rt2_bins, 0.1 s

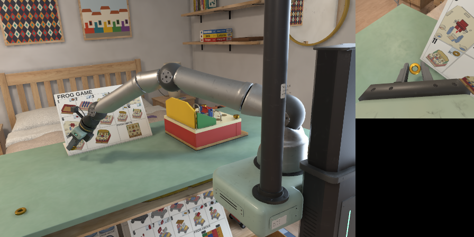R 694 554 65, 48 51 -72, 73 -68 0, 31. Base. Camera -521 612 502, 86 -41 -29, -45 -89 -7

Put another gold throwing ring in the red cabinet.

0 127 117 147 127 128 131 211 128 128 128
